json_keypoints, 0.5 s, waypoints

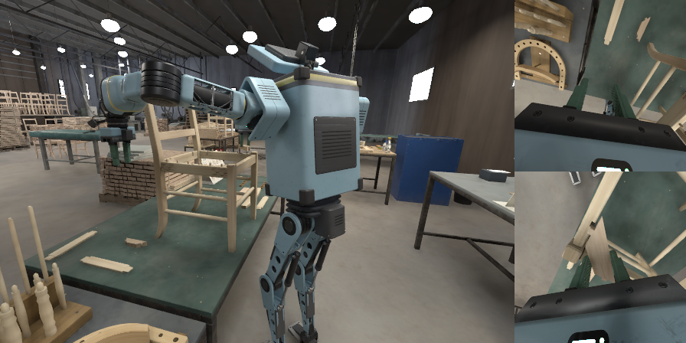R 466 13 1069, 1 0 -100, 9 100 0, 34. L 262 666 1073, -1 0 -100, 69 -72 0, 43. Base. Camera -696 734 1253, 79 -56 -24, -57 -82 2
{"right": {"points": [465.7, 13.3, 1189.2, 464.0, -13.5, 1069.2, 469.0, 40.5, 1069.3]}, "left": {"points": [262.8, 665.5, 1192.9, 283.9, 642.8, 1072.8, 240.1, 688.4, 1073.1]}, "base": [0.0, 0.0, 0.000]}

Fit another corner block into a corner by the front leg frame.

{"right": {"points": [465.6, 13.1, 1173.5, 465.5, 3.5, 1053.5, 467.4, 23.7, 1053.6]}, "left": {"points": [262.5, 665.5, 1193.2, 283.7, 642.7, 1073.0, 240.0, 688.4, 1073.3]}, "base": [0.1, -0.1, 0.000]}
